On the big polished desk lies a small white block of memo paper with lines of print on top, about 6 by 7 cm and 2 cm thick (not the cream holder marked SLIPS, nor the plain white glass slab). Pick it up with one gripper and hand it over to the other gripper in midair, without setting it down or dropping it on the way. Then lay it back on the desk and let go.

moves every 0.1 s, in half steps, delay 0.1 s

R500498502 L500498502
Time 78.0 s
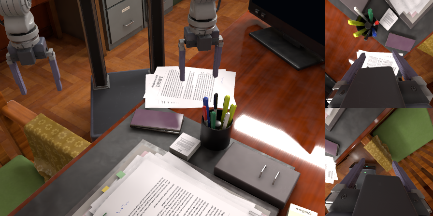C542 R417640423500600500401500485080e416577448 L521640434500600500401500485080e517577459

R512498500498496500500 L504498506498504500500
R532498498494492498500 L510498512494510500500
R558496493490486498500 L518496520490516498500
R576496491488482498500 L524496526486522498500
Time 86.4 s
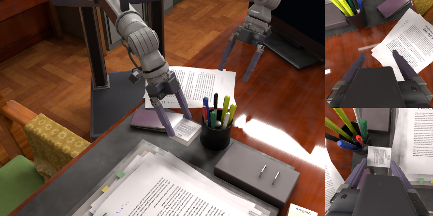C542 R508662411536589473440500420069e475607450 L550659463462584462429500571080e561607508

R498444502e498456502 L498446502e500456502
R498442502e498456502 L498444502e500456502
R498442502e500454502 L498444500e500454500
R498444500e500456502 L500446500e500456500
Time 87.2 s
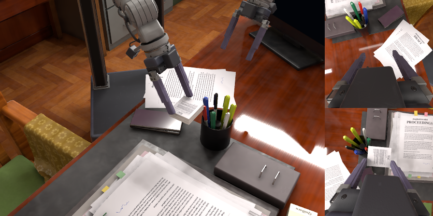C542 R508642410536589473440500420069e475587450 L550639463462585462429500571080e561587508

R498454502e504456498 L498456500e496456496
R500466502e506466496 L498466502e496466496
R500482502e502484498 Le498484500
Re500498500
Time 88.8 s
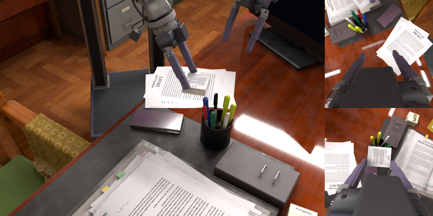C542 R515634425541589481474491404069e478578459 L550633462467588465438508578080e558578506

R520494546492466500500 L496500498496510492500
R520494546492466498500 L494500498496510492500
R522494546492466498500 L494500498496508492500
R522494546492466498500 L494500498496508492500
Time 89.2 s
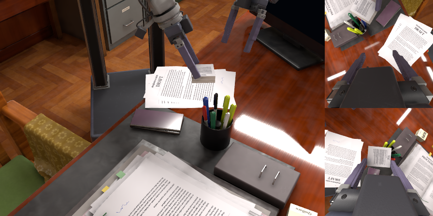C542 R520633434546588486498486401069e480578465 L549633461470588465444514582080e556578505

R522492546494466496500 L494500498496510492500
R520492546494466496500 L492500496496510492500
R520492546494466496500 L492498496496510492500
R518492544494468496500 L492498496496510492500
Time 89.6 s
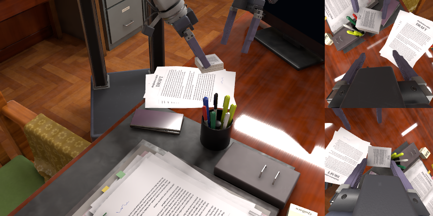C542 R525632444550586494523480405069e481578469 L548634460473589464451519585080e553578505

R516494538494472496500 L490498494496510492500
R512494530496480496500 L484498492496508494500
R508496522498486498500 L480496490496506496500
R504496512498492498500 L468496486
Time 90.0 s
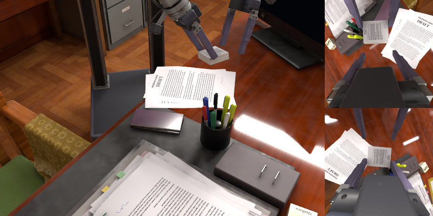C542 R529631451552585500539476411069e483578472 L545634459474589463458524587080e550578504

L460498482
L460498482
R498498500500500500500 L468498486
L478498492
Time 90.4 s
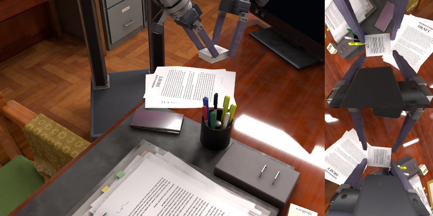C542 R529631452553585501541475412069e484578473 L538634455475589463458525587080e544578502

L486498496
hold
L498498500
L498498500500500500479
hold
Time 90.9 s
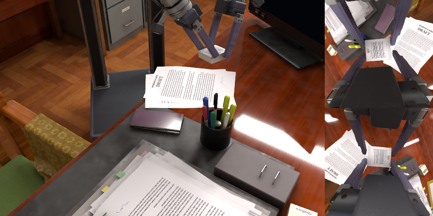C542 R529631452553585501541476412069e484578473 L535634454475589463458524587080e541578501

hold
hold
hold
hold
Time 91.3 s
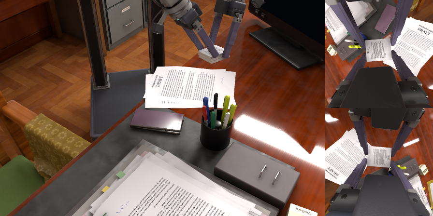C542 R529631452553585501541476412069e484578473 L535634454475589463458524588070e541578500

hold
hold
R498498500500500500511
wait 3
R500498502
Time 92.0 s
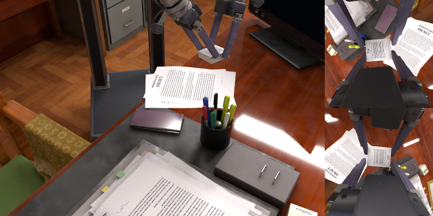C542 R529631452552585501541476412080e484578473 L535634454475589463458524588069e541578500

hold
R494498500 L500496502
R484498494 L502496502
R472496488 L504498504
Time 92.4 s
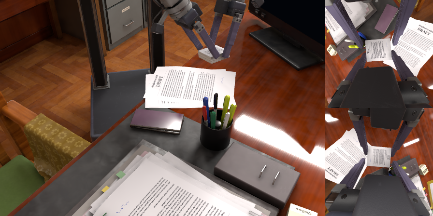C542 R528631451552585501541476412080e483578472 L535634454475589463458524587069e542578501

R464496484 L508498506
R462496484 L514498502500494500500
R468494486504502498500 L522498494502484502500
R474494486508504496500 L530500486506476506500
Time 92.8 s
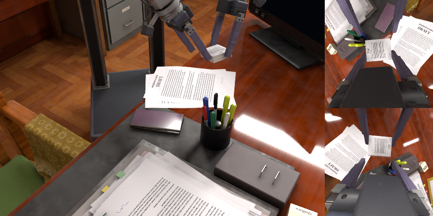C542 R522631449553585501541476412080e478578470 L537634455475589463457524587069e543578501

R484494488510508496500 L532500482506470508500
R490494490512510498500 L530500478506468508500
R494494494512510498500 L530500478506466506500
R498492494512510498500 L530498478506466508500
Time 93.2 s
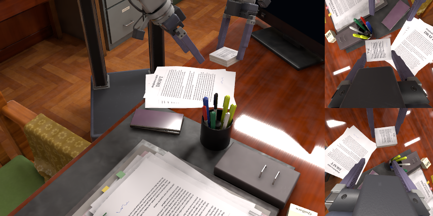C542 R518630446555584504536481409080e473578466 L544634451479590462439518577069e547578497

R500492496510510498500 L530498480504468508500
R502492498510510498500 L530498478504468508500
R502492498512510498500 L528498478504466508500
R502492496512510498500 L528496478502468508500
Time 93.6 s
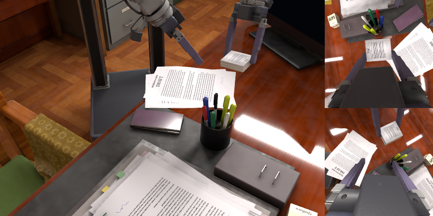C542 R519629445557582507528489405080e472578463 L551634445483590461419510558069e551578492

R502492496510510496500 L528496478502468510500
R504492498510510496500 L526496478502468510500
R504492500510510498500 L524496480502472508500
R502492500508508498500 L520496484500476506500
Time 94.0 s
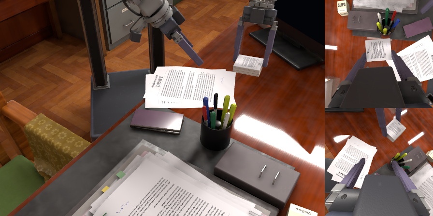C542 R519628444559580509522495402080e472578461 L557634441486590459408504540069e554578489

R502492500506506498500 L514496490500482504500
R500494500502504498500 L508496494500488504500
hold
hold
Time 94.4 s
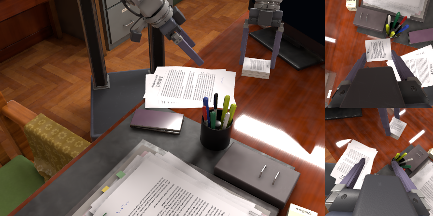C542 R520627443561579510517500401080e472578460 L560634438488590458404500526069e556578487

R500498502500500500500
hold
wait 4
R498500500 L498500502
R498508500e500510498 L498508502e498510502
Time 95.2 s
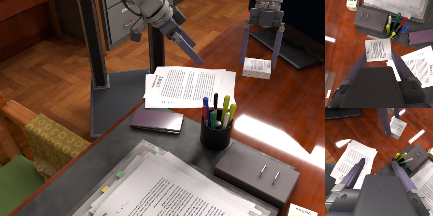C542 R520627444561579510517500401080e472578460 L560634438488590458403500526069e557578486

R498518500e500522498 L498518502e498522502
R498530502e500532500 L498530502e498532502
R498542502e502540500 L500540502e498540500
R498550502e504546500 L500550502e498546496
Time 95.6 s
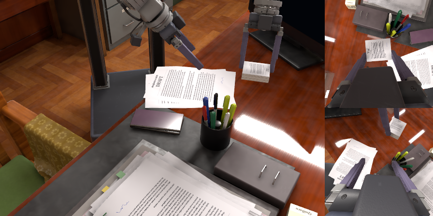C542 R520631443561579510517500401080e472582460 L560638438488590458403500526069e556582487

R500556502e508546500 L500556502e498546492
R500554502e506544500 L498554500e498544494
R498552500e504544500 L498554500e498544496
R498550500e500546498 L498552502e498546500
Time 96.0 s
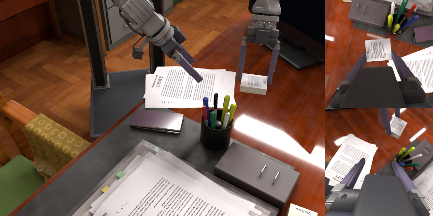C542 R520642444559580510517500401080e473592461 L560649438489591460403500526069e556592486

R498548502e500546500 L498550502e498546502
R500550502e502544500 L498552502e498544500
R498550502e502544500 L500550502e500544500
R498548500e500544498 L500550500e500544500
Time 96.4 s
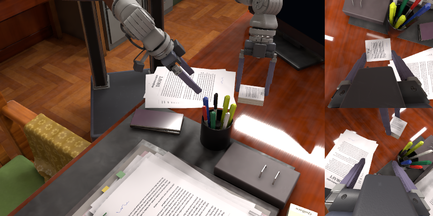C542 R520652444559580510517500401080e473602461 L560659438489591460403500526069e556602486

R498548500e500544498 L500550500e500544500
R500550502e502546500 L498550502e498546500
R500552502e502546500 L498552502e498546500
R498550502e502544500 L498552502e498544500
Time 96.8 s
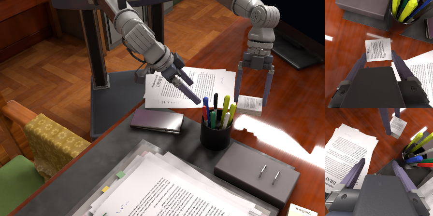C542 R520662443559580510517500401080e473612460 L560669438489591459403500526069e556612486

R498550500e500544500 L498552500e498544498
R498546500e498544498 L500548502e500544502
R498538502e494544498 L500538502e500544508
R498526502e494534500 L500526502e500534508
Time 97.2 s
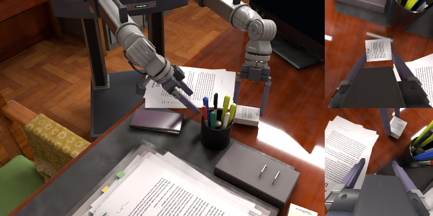C542 R520672443559580510517500401080e473622460 L560679438489591459403500526069e556622486

Re498516498 L498510502e500516502
hold
R500498500
L500498500
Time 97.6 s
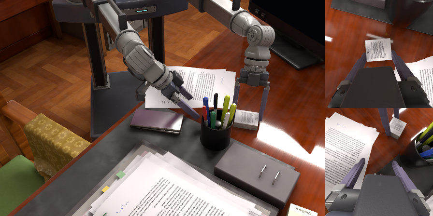C542 R520675444561579510517500401080e472626460 L560682438488590458403500526069e556626487

hold
L500498500500500500511
hold
hold
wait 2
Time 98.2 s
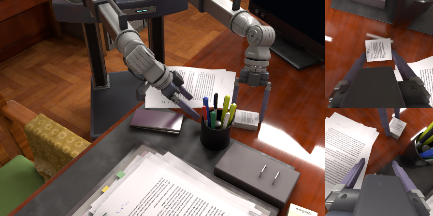C542 R520676443561579510517500401080e472626460 L560683438488590458403500526080e557626487

hold
R498496502 L498496502
R498486500e500490500 L498486502e498490502
R500470500e500474498 L498470500e498474500
R500454502e498460498 L498452500e500460502
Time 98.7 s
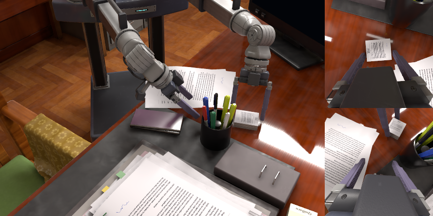C542 R520674443561579510517500401080e472625460 L560681438488590458403500526080e557625487

R500442502e496454500 L498442502e500454506
R498438502e492454498 L500438502e500454510
R498444500e496456498 L500442500e500456506
R498444500e498454498 L500442500e500454504
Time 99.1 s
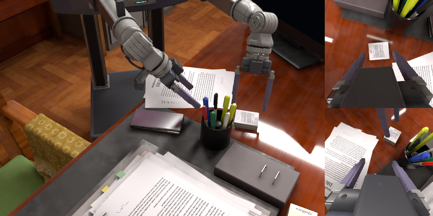C542 R520664443562578510517500401080e471616460 L560671438488589456403499526080e557616487

R500444502e500454500 L498442502e498454502
R500450502e502456500 L498448502e498456500
R500464502e508462500 L500462500e498462494
L500482500502500498500
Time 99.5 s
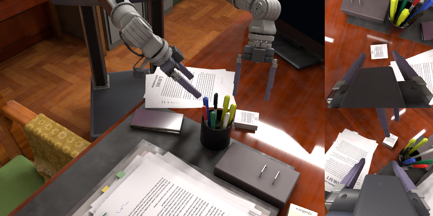C542 R520654443561578510517500401080e471606460 L560661438488590457403500526080e557606487

hold
hold
hold
hold
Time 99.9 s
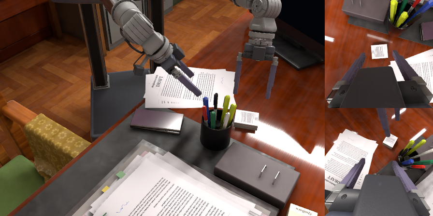C542 R520653444561579510517500401080e472604460 L560660438489590458403500526080e556604487

hold
hold
hold
hold
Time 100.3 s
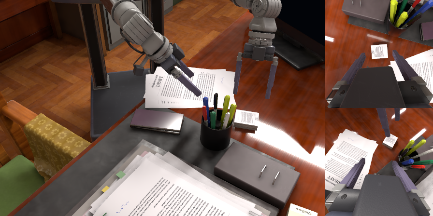C542 R520653443561579510517500401080e472604460 L560660438489590458403500526080e556604487

hold
hold
hold
hold
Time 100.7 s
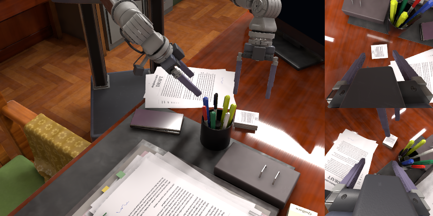C542 R520653443561579510517500401080e472604460 L560660438489590458403500526080e556604487

done
